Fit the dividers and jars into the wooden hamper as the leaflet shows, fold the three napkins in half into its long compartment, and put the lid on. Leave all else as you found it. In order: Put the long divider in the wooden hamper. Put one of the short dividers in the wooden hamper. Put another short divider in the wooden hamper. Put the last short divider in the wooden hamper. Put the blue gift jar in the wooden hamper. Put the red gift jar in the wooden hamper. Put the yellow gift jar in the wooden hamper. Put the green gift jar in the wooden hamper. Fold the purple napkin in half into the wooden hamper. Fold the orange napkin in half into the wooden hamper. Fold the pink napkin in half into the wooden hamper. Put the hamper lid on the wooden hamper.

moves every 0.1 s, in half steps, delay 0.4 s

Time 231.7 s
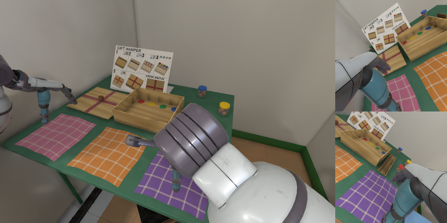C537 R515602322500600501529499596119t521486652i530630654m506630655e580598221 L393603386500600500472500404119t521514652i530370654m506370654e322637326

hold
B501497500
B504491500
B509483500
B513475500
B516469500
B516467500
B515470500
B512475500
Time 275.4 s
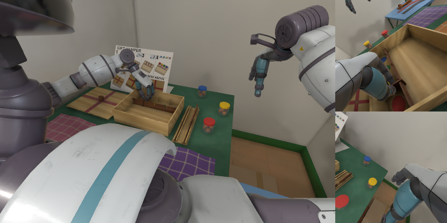C537 R592576396500600500529500596119t521486652i530630654m506630655e613570270 L471635461501600500408501540000t521453652i529433654m505433654e363604409

Lt500504500i499495500m500494500
Lt501507501i500492500m500491500
Li501494500
Lt501502500m501497500
Li501499500
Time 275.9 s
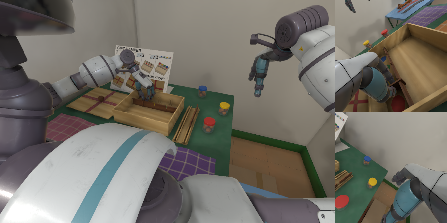C537 R592576396500600500529500596119t521486652i530630654m506630655e613570270 L471636461500600500408500540004t520455652i528430654m505431654e363604409

Lt500499500
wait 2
L500490500e497488504
L500478500
L500454500
L502438499
L510418494
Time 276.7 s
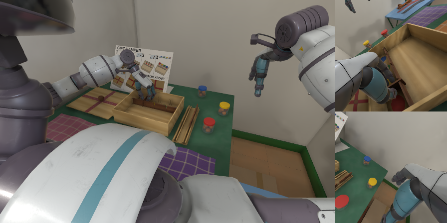C537 R592576396500600500529500596119t521486652i530630654m506630655e613570270 L471636461500600500408500540017t521460653i529423654m506423654e363604409

L523418484
L547442465e524474514
L566472451501498502500
L579492441
L581496440500498500500
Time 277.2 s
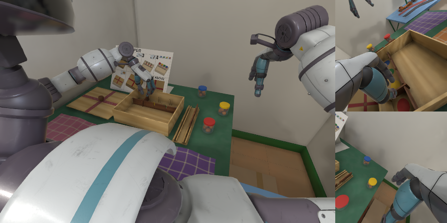C537 R592576396500600500529500596119t521486652i530630654m506630655e613569270 L471623461501600500408501540017t521460653i529423654m506423654e363598411

L580498439
L580500439499498498500
L580498439e551502505
L581500440500498500500e553500505
L581498440500498500500e555500504
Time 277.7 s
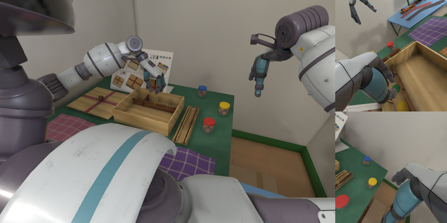C537 R592576396500600500529500596119t521486652i530630654m506630655e613570270 L487615449500600500408499539017t521460653i529423654m506423654e372596414

L580500439e558504502
L580498439499498498500e557502500
L579498441
L579498441502498499500
L579504441502498499500
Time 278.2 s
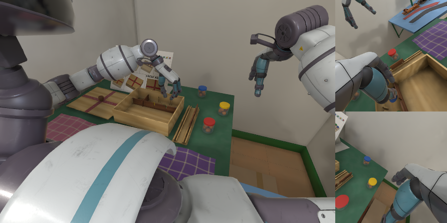C537 R592576396500600500529500596119t521486652i530630654m506630655e613570270 L506615436499600500407499537017t521460653i529423654m506423654e385597415

L572520445
L558542456499498498500
L534556474e519526489
L513558490
L500544500
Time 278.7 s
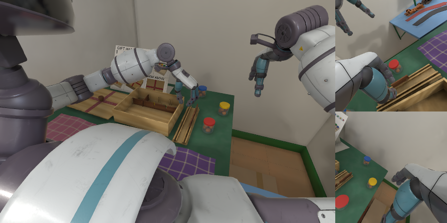C537 R592576396500600500529500596119t521486652i530630654m506630655e613570270 L528615420499600500407499536017t521460653i529423654m506423654e402597415

L497530499
L500512500
hold
hold
hold
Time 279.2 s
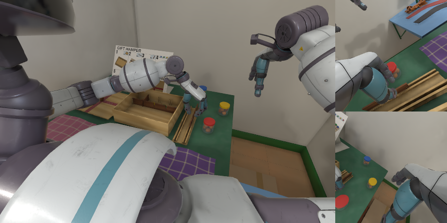C537 R592576396500600500529500596119t521486652i530630654m506630655e613570270 L537627414500600500406500535017t521460653i529423654m506423654e407603412

hold
L500504500
L500508500
L499516498
L497522499
L498524501
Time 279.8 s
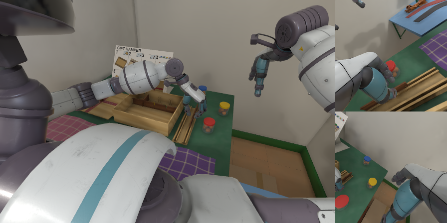C537 R592576396500600500529500596119t521486652i530630654m506630655e613570270 L537628414500600500406500535017t521460653i529423654m506423654e406604412

L498522501
L500516500
L500510500
L500504500
hold
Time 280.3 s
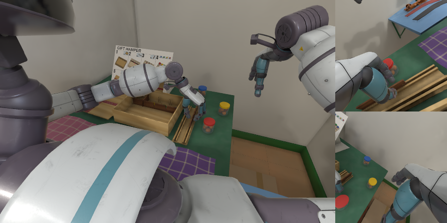C537 R592576396500600500529500596119t521486652i530630654m506630655e613570270 L536632414500600500406500535017t521460653i529423654m506423654e406606411

Lt500497500i501502500m500503500
Lt500496500i501504500m500504500
Lt500496500m500504500
Lt500496500i500504500m500504500
Lt500496500i500504500m500504500
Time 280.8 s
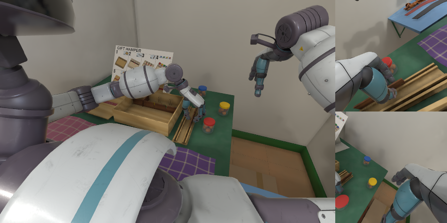C537 R592576396500600500529500596119t521486652i530630654m506630655e613570270 L536635414500600500406500535017t521460653i529423654m506424654e406607411

Lt500496500i500504500m500504500
Lt500496500i500504500m500505500
Lt500501500m500499500
Lt501491497i499505498m500502499
Lt502481493i499510496m500505497
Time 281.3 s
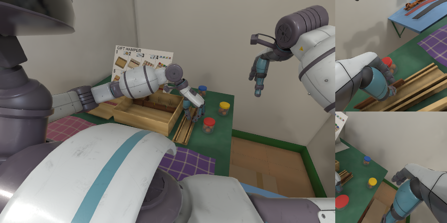C537 R592576396500600500529500596119t521486652i530630654m506630655e613570270 L536635414500600500406500535004t522454653i530429654m506430654e406607411

Lt503473489i499515493m501509496
Lt503475490
Li500516493m501509496
hold
hold
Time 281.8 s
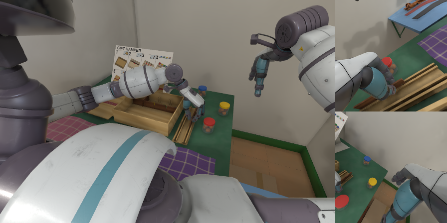C537 R592576396500600500529500596119t521486652i530630654m506630655e613570270 L536635414500600500406500535000t522452653i530432654m506431654e406607411

L500494500
L500484500
L500468500
L500456500
L500438500e507464512
L500424500e509454516
L495412503
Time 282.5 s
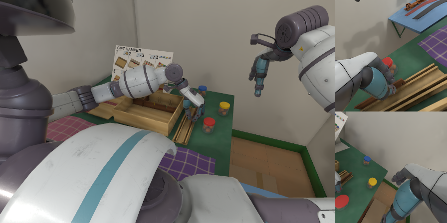C537 R592576396500600500529500596119t521486652i530630654m506630655e613570270 L536634414500600500406500535000t522451653i531432654m506432654e406607411

L487414510
L465438531
L442470551
L425494563
L422500565500502500500e437496506
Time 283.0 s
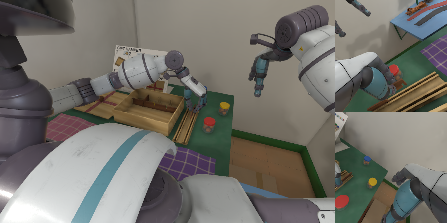C537 R592576396500600500529500596119t521486652i530630654m506630655e613570270 L536618414500600500406500535000t522451653i531432654m506431654e407598414

L424502566e438494505
L424500566
L425500563
L424500564
L424500564
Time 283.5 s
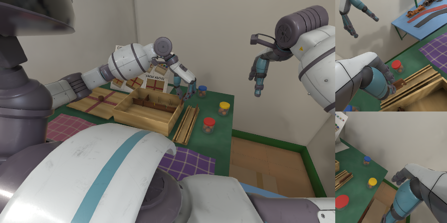C537 R592576396500600500529500596119t521486652i530630654m506630655e613570270 L522609425501600500406501535000t522451653i531432654m506431654e397594416

L424500566e452490500
L426504565e455490498
L430508560501502502500e460492498
L450530542
L472550523
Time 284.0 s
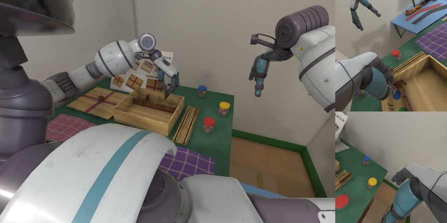C537 R592576396500600500529500596119t521486652i530630654m506630655e613570270 L502609441501600500407501536000t522451653i531432654m506431654e382594415

L492556509
L499548503
L502532499
L501520497
hold
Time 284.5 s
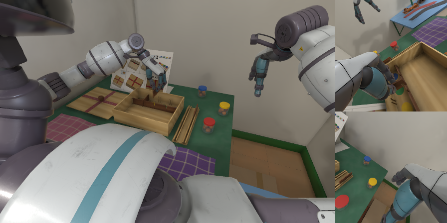C537 R592576396500600500529500596119t521486652i530630654m506630655e613570270 L488614453500600500407500536000t522451653i531432654m506431654e373595414

hold
hold
L500502504498500497500
L502504508
L502508508498498497500
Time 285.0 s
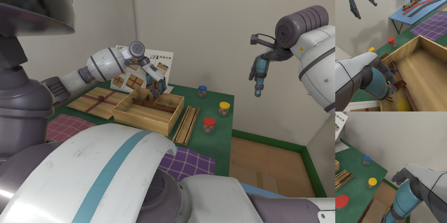C537 R592576396500600500529500596119t521486652i530630654m506630655e613570270 L488622453500600500407500536000t522451653i531432654m506431654e373599413

L503508505
L501510502
L500512500
L500514500
L500518500
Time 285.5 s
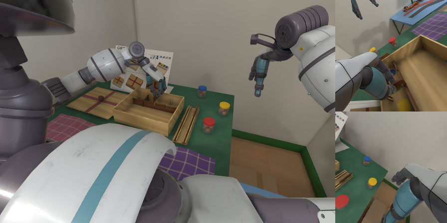C537 R592576396500600500529500596119t521486652i530630654m506630655e613570270 L488623454502600499407502536000t522451653i531432654m506431654e373600413

L500518500
L500518500
L500516500
L500516500e497500499
L500514500
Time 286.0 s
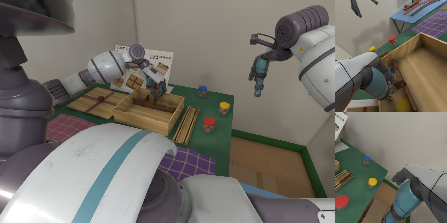C537 R592576396500600500529500596119t521486652i530630654m506630655e613570270 L488627455502600499407502536000t522451653i531432654m506431654e373601412

L500512500
L500516500
L500518500
L500516500
L500516500
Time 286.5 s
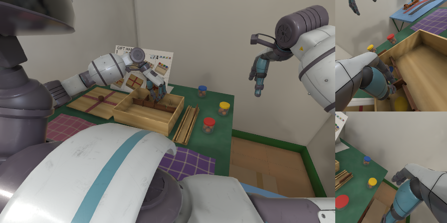C537 R592576396500600500529500596119t521486652i530630654m506630655e613570270 L488630455502600499407502536000t522451653i531432654m506431654e372602411

L500514500
L500512500
hold
hold
hold
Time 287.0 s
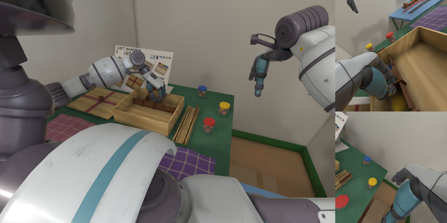C537 R592576396500600500529500596119t521486652i530630654m506630655e613570270 L488635455502600499407502536000t522451653i531432654m506431654e372604411

Lt502488496i499508497m500505498
Lt499500500i500501500m500501500
Lt500501500i500499500m500499500
hold
Lt500500499i500499500m500499500
Li500499500m500499500
Lt500504500i500495500m500494500
Lt500507501i500492500m500493500
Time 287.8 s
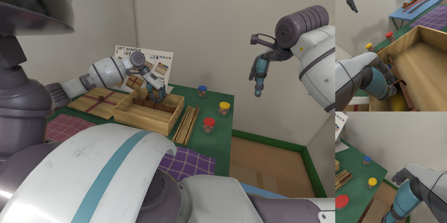C537 R592576396500600500529500596119t521486652i530630654m506630655e613570270 L488635455502600499407502536002t522454653i531431654m506431655e372605410

Li499494500m500495500
Li499498500
hold
hold
L500490500
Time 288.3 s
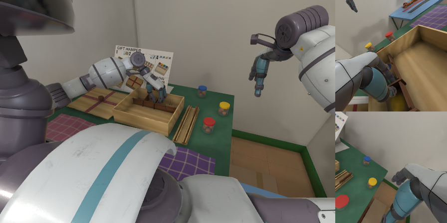C537 R592576396500600500529500596119t521486652i530630654m506630655e613570270 L488636455502600499407502536012t522457653i531426654m506425654e372605410

L500478500m499500500
L500454500
L502436499
L511420496
L526418492e524456518
L552442482
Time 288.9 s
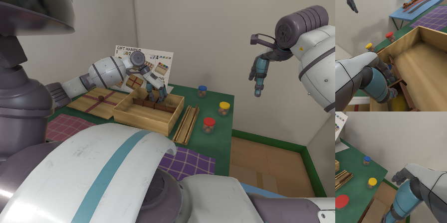C537 R592576396500600500529500596119t521486652i530630654m506630655e613570270 L488634455502600499407502536017t522461653i530424654m506423655e372604411

L576470476501500502500
L593494470
L596496471
L595498469e575490503
L594498468e574488502
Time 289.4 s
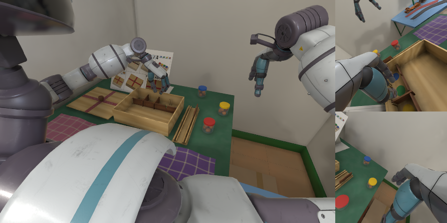C537 R592576396500600500529500596119t521486652i530630654m506630655e613570270 L493616453502600499407502536017t522461653i530424654m505423654e377596414

L592498468501498502500e575486499
L594500468e580490496
L595498469e581488493
L593502470e577488491
L584520473502500499500
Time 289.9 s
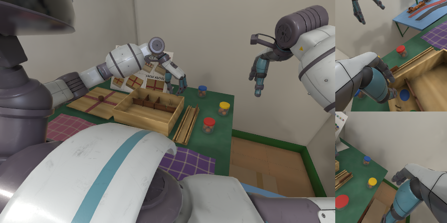C537 R592576396500600500529500596119t521486652i530630654m506630655e613569270 L517615446501600499407501536017t522461653i530424654m505423654e396594416

L568542478
L541558486
L516558496
L500546500
L497528502
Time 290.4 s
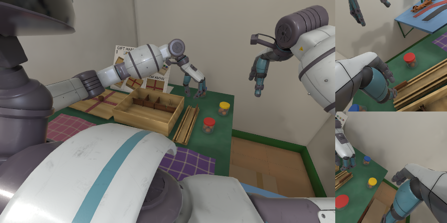C537 R592576396500600500529500596119t521486652i530630654m506630655e613570271 L540616439500600499406500535017t522461653i530424654m505423654e416591414

L497514499
hold
hold
hold
hold
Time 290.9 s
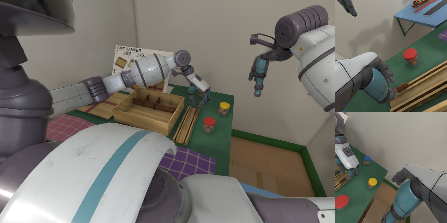C537 R592576396500600500529500596119t521486652i530630654m506630655e613570270 L545627437500600500406500535017t522461653i530424654m505423654e420597412

L500502500
L501508502
L501516502
L500522500
L500522500
L500520500
